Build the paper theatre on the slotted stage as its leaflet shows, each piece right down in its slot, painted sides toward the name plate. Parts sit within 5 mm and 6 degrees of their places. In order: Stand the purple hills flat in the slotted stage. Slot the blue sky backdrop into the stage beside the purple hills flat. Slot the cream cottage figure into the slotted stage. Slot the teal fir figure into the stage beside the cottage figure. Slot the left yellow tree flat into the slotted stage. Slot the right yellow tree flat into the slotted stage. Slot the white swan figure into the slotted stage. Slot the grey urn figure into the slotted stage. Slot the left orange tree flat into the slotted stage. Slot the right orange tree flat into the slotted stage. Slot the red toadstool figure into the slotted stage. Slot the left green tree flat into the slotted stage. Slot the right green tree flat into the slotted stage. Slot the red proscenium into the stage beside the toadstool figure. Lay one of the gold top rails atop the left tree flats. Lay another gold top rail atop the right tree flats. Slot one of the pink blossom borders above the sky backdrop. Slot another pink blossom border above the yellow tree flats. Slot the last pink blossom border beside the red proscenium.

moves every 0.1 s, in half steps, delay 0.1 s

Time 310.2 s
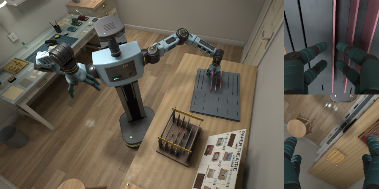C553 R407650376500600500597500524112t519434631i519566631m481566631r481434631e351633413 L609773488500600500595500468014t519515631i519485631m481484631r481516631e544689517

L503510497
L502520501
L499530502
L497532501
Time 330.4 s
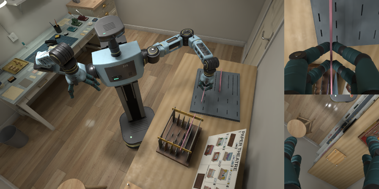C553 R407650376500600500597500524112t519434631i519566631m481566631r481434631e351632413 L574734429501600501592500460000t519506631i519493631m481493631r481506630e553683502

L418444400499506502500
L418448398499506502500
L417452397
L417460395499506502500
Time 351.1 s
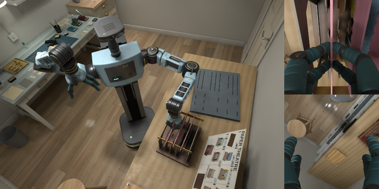C553 R406650376500600500597500524112t519434631i519566631m481566631r481434631e351633413 L515741366502600499587498450000t519506631i519493631m481494631r481507630e547695435

L498500504
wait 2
L499500502t500493497i500512494m500511495r500489494
Lt500500501i500499500m500499500r500501500
Lt500502500i500498500m500498500r500502500
Lt500504500i500496500m500496500r500504500
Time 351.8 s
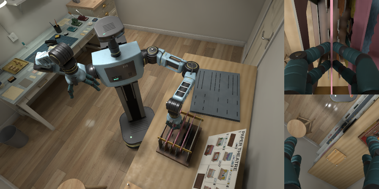C553 R406650376500600500597500524112t519434631i519566631m481566631r481434631e351632413 L515741366502600499587498450000t519507631i519493631m481493631r481508631e547695435

Lt500507499i500493500m500493500r500507500
Lt500507500i500493500m500493500r500507500
Li500496500m500495500r500504500
Lt500502500
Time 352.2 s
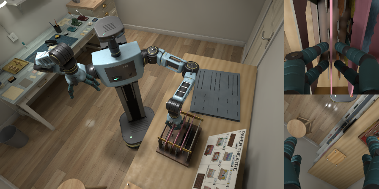C553 R406650376500600500597500524112t519434631i519566631m481566631r481434631e351633413 L515742366502600499587498450011t519514631i519486631m481487631r481514631e547695435

hold
hold
L499488502
L499474502
L497456503
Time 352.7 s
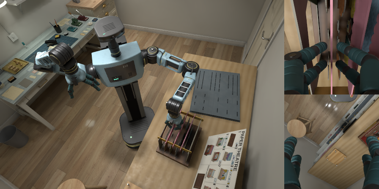C553 R406650376500600500597500524112t519434631i519566631m481566631r481434631e351633413 L515741366502600499587498450014t519516631i519485631m481484631r481515631e547695435

L491440507
L475424514
L456414523
Re503498499 L440412532e492452488
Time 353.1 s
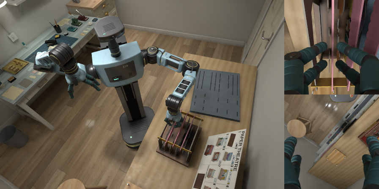C553 R406650376500600500597500524112t519434631i519566631m481566631r481434631e351632413 L514733367501600499587498450014t519516631i519485631m481484631r481515631e547692434

L428416540e491440490
L429424542e490438492
L433436542e490444494
L444450536e489448495
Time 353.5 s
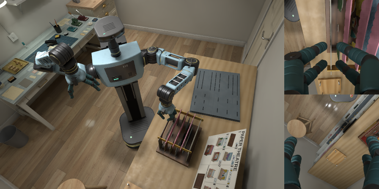C553 R406650376500600500597500524112t519434631i519566631m481566631r481434631e351632413 L504719372502600499587498450014t519516631i519485631m481484631r481515631e546683433

L456462528
L474478517
L487488510
hold
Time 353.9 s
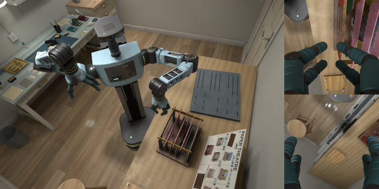C553 R406650376500600500597500524112t519434631i519566631m481566631r481434631e351632413 L496712376502600499587498450014t519516631i519485631m481484631r481515631e544676432

hold
hold
hold
hold
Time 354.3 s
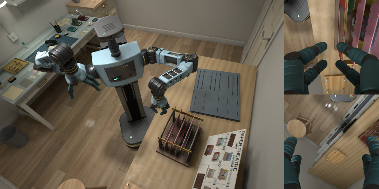C553 R406650376500600500597500524112t519434631i519566631m481566631r481434631e351632413 L496711377502600499587498450014t519516631i519485631m481484631r481515631e544676432

hold
hold
hold
hold
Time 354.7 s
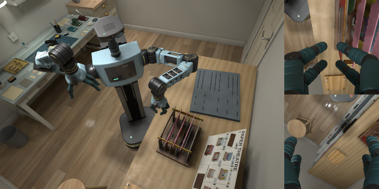C553 R406650376500600500597500524112t519434631i519566631m481566631r481434631e351632413 L496711377502600499587498450014t519516631i519485631m481484631r481515631e544676432

done
